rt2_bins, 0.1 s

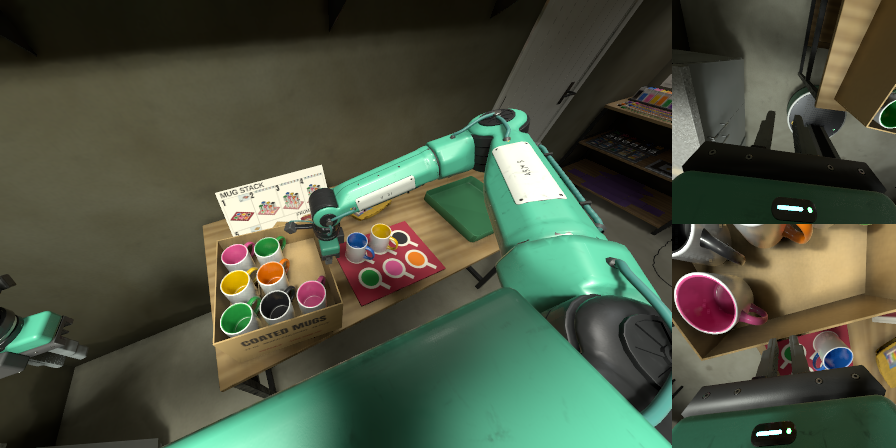R 486 -149 226, 2 -1 -100, 99 -16 2, 17. L 408 402 312, 0 0 -100, 1 -100 0, 26. Base. Head -22 48. Camera 129 -31 795, 62 -25 -75, -37 -93 0

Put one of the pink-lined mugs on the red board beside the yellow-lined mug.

0 124 137 132 129 129 142 215 128 129 128 128 128 128 196 128 128 128 128 128
